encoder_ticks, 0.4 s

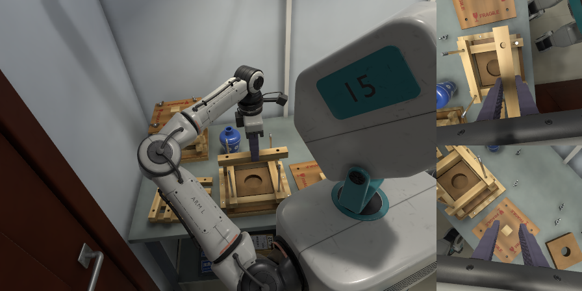R joints 124 60 -80 125 -70 96 -131, 378 -207 270, 36 13 -92, 34 -94 0, 40. L joints 128 21 -99 91 126 -95 -41, 407 62 255, 0 0 -100, -94 34 0, 25. Torso joints 272. Base. Camera -154 321 846, 73 -19 -66, -37 -92 -14
3456,2736,1134,3473,1251,3140,559,40,3504,2288,925,3085,3477,968,1580,25,272,0,0,2048

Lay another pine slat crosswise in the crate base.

3456,2736,1134,3474,1251,3140,560,40,3509,2302,929,3114,3479,970,1597,0,272,0,0,2048
